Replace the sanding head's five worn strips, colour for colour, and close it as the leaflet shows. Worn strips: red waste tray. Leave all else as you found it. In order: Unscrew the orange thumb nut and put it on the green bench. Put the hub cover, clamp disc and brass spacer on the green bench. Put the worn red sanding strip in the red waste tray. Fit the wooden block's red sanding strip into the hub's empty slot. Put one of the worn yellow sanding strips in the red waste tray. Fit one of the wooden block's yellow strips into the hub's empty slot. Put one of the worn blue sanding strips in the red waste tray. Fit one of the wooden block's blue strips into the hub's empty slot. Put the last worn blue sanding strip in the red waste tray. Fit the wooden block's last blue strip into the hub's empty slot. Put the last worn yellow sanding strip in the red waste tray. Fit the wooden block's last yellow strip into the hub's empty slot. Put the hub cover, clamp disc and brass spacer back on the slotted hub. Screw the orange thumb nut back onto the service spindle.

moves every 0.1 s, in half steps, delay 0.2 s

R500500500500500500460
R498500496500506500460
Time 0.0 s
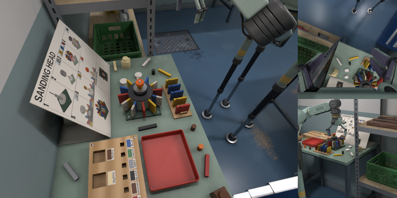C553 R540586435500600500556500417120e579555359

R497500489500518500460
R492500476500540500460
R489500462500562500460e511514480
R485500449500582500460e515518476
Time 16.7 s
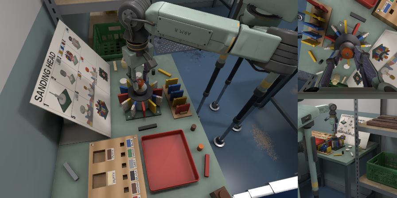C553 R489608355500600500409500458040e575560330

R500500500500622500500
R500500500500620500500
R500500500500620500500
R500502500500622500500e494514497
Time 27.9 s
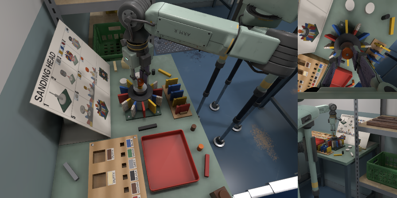C553 R489607355500600500562500578029e575559331

R499496499500376500500e497500500
R499496499500376500500e497504500
R499496499500378500500
R499496499500376500500e497502500
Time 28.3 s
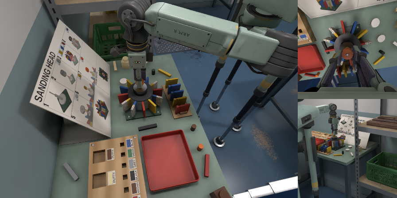C553 R489607355500600500481500598029e575559331

R499496499500380500500
R499496499500378500500e499504499
R499494499500376500500e500500500
R499494499500378500500e500500500
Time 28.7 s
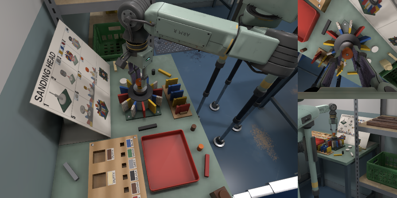C553 R489607356500600500411500546029e575558331

R499494499500378500500e499498501
R499494499500378500500
R499494499499380499500
R499494499499400499500e500488506
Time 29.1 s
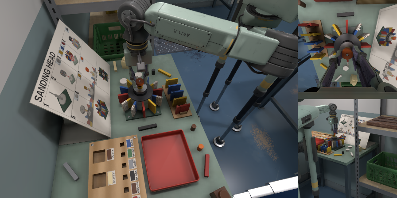C553 R489607355500600500408500462029e575558331

R500494497500428500500e498510496
R500494497500462500500
hold
hold
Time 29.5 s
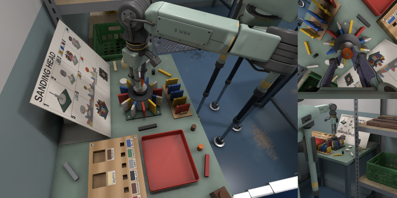C553 R489607355500600500441500420029e575557332

hold
R500496500500502500511
R500498500500510500500
R500498500500534500500
R500498500500560500500
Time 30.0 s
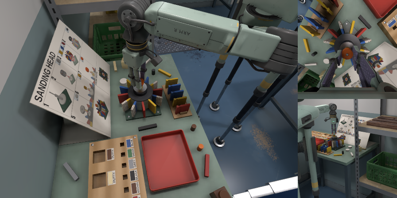C553 R489607355500600500441500419030e575557332

R500502500500590500500
R500502500500610500500
R501500501500618500500e491536489
R500500500500622500500
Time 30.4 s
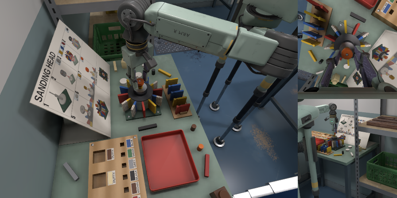C553 R489607355500600500410500457040e574561330

R500502500500622500500
R501502499500618500500
R500500500499620501500e501502499
R500500500500618500500
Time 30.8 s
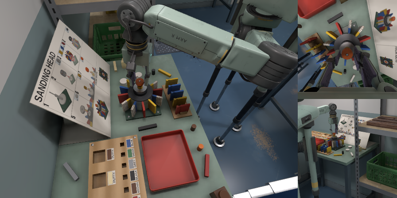C553 R489607355500600500409500542040e572568329

R500500500500620500500e497504500
R500502500500620500500e501494501
R500500500500622500500
R500498500500618500500
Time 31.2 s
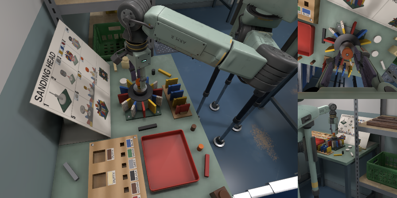C553 R489607355500600500472500596040e572568329

R500500500500596500500e500500500
R499500499500570500500e507482504
R500498500500538500500
hold
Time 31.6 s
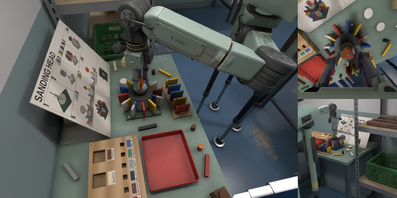C553 R489607355500600500546500589040e572567329

R500502500500502500500
hold
R500500500500500500480
R500500500500498500500
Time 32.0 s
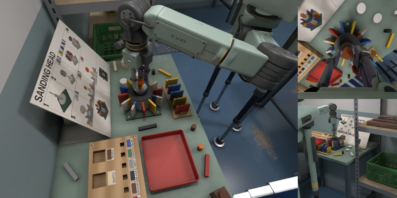C553 R489607355500600500555500583040e572567329

R500500500500490500500
R500498500500466500500
R499498499500440500500
R499498499500410500500
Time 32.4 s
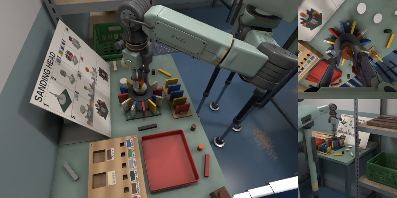C553 R489607355500600500551500586030e573566329

R500498500499390501500
R500498500499382501500
R500496500500380500500
R500496500500376500500e503484506
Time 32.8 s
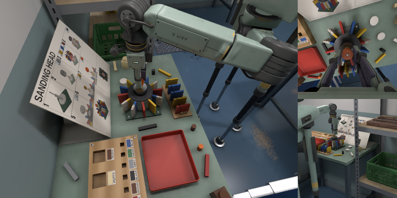C553 R489607355500600500487500599029e575561330

R500496500499376499500e500492503
R500496500499380499500e499504499
R500494500500380500500e499498501
R500494500500378500500e499498501
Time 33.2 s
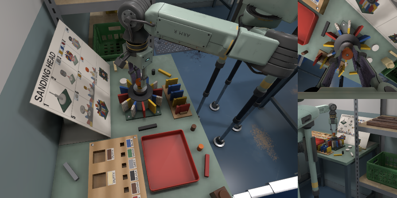C553 R489607355500600500416500554029e575559331

R500494500499378499500e499498501
R500494500500378500500
R500500500500384500500
R500500500500406500500
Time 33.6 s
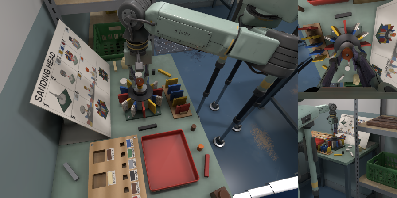C553 R489606355500600500405500469029e575558331

R500500500501428499500
R500500500501462499500
R500500500500486500500
hold
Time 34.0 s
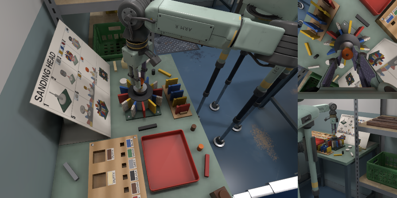C553 R489606355500600500441500419029e576553334

hold
R500486500
R500472500500502500500
R502466507500506500500
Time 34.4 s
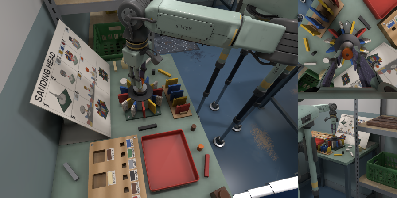C553 R489606355500600500443500418029e576552334

R506472520500514500500
R514488541500530500500e497512494
R521506565500546500500e488538483
R529522586500564500500e484544482
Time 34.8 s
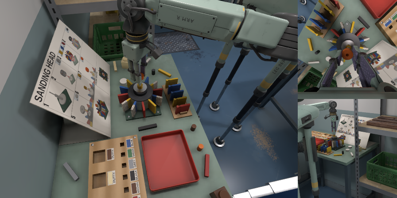C553 R490600358500600500437500422029e576551334

R531532595500572500500e481534491
R529546591501568499500e479528496
R527562581501560499500e474538495
R521580565501546499500
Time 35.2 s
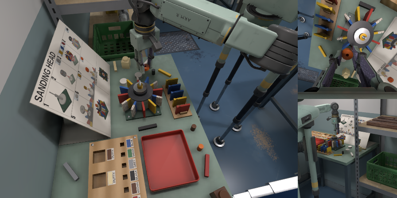C553 R495605376499600499409499458029e573559332

R514590544501532499500
R508594527501520499500
R506588514501510501500
R503576506501504501500
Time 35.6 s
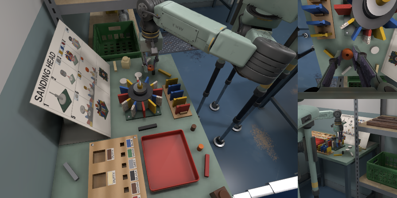C553 R499622388501600500401501488029e568568331

R501564501
R500544500
R500526500
R500512500
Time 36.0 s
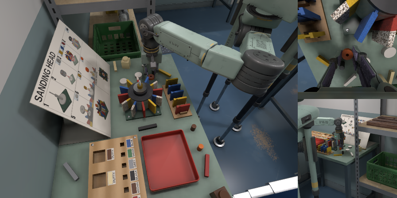C553 R500638389500600500400500491029e567574329

R500504500
hold
hold
R500498500500500500515
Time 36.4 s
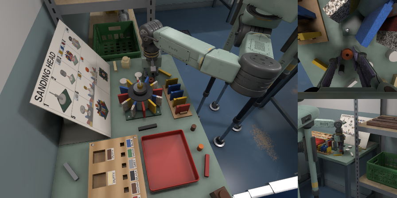C553 R500640389500600500400500490029e567574329

hold
R500500500
hold
hold
hold
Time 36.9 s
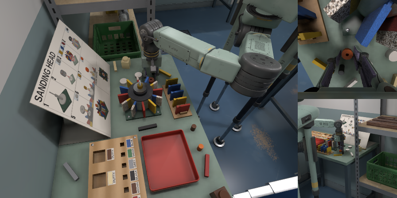C553 R500640389500600500400500490044e567574329

R500492500
R500478500
R501454499
R500426497e506472506
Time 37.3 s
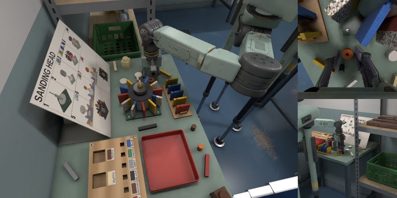C553 R500638389500600500400500490044e567573329

R497402494500502500526e506464508
R495390487500504500500
R491404475500506500500
R486428459500508500500
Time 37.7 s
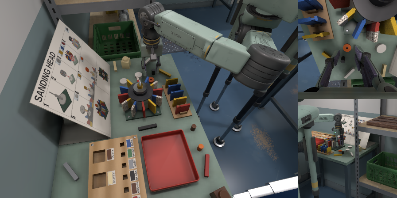C553 R499619388500600500400500492048e569566331

R480456440499512499500
R473476419499518499500
R467484402500522500500
R466490399500522500500
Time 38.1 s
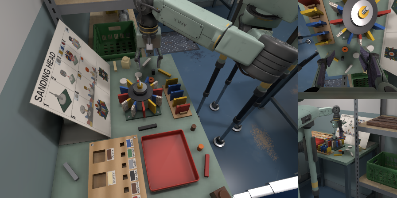C553 R495608376500600500400500501070e572563330

R472498410500520500500
R477514431497514500500
R486534459497508500500e500526492
R494546486499504501500
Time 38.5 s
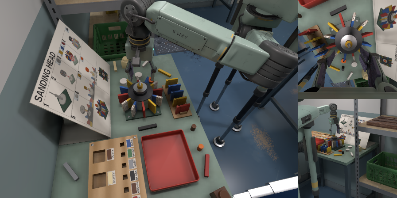C553 R490608357500600501401500515070e573566329

R498548496
R500540500
R500524500
R500510500
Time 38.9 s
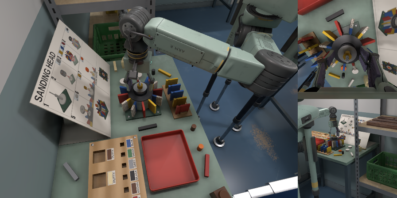C553 R489617355500600500401500516070e573572327

hold
hold
R500500500500500500474
hold
hold
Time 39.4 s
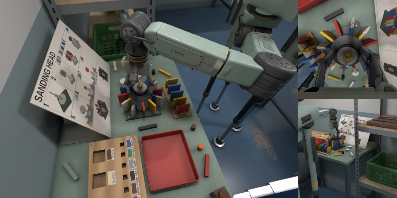C553 R489618355500600500401500516070e573572327

hold
hold
hold
hold
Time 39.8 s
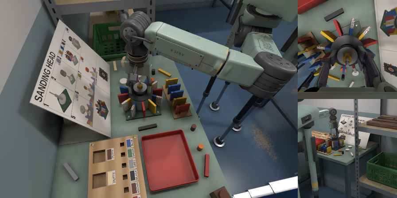C553 R489618355500600500401500516055e573572327

hold
R500494500
R500482500
R500462500
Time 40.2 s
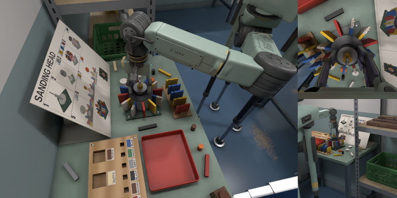C553 R489618355500600500401500516055e573572327

R501440501
R500426503
R500424503
R506438517
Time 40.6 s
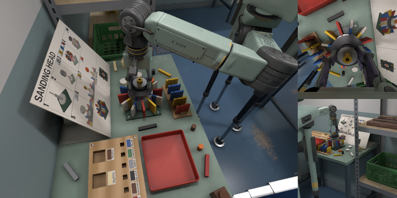C553 R489607355500600500401500516054e573567329

R516468538
R527496564
R536518584e503504497
R542532595
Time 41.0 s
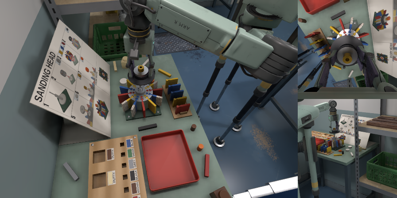C553 R492600363500600500401500516054e573562330

R543540597
R543544597
R542546598
R542548598
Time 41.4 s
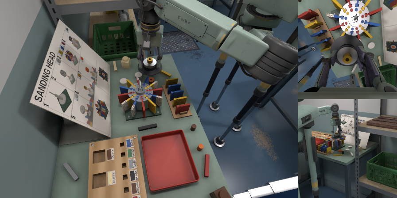C553 R500608383499600499401499516054e572563330

R542548598e465510514
R540548594e461508518
R540550594e457504522
R539550592e453500527
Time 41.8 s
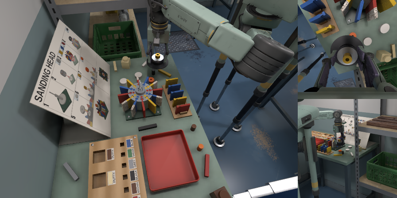C553 R509618403500600499401500516054e566564333

R539550590e447502532
R531548574
R524544553
R515542534
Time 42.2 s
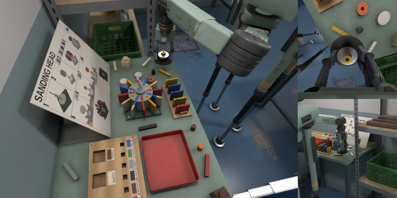C553 R516629421500600499401500516054e556564339

R506540514
R500534503
R500524500
R500514500
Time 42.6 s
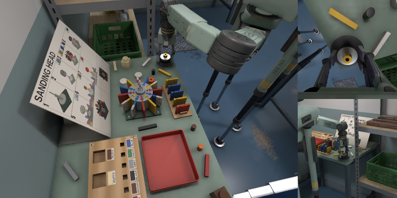C553 R518637425500600500401500516054e552566341

hold
hold
R500502500500500500516
hold
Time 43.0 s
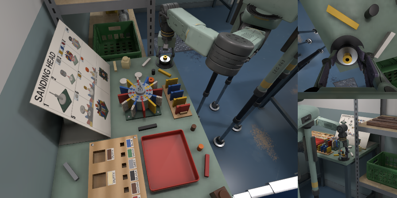C553 R518639425500600500401500516054e551567341

hold
hold
hold
hold
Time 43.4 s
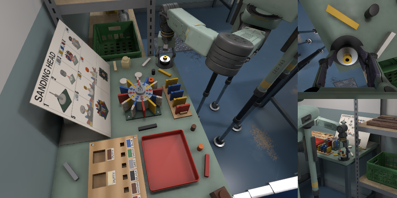C553 R518640425500600500401500516071e551567341

R500492500
R500478500
R499460499
R499450499
R491448486500498500460
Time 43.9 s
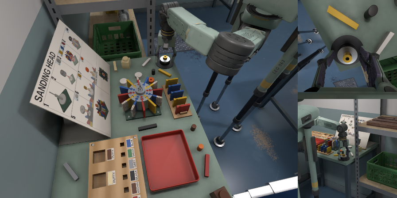C553 R518636425500600500401500516071e552565341

R478454465500492500460e524492487
R462464441499488499460e531502477
R447470422499484499460
R438470408500482500465
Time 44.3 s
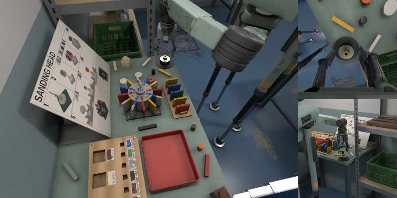C553 R515626420500600500401500513061e557563339

R438474405500482500500
R438476405500482500500
R437478404499480501500
R438480405499480501500e511506491
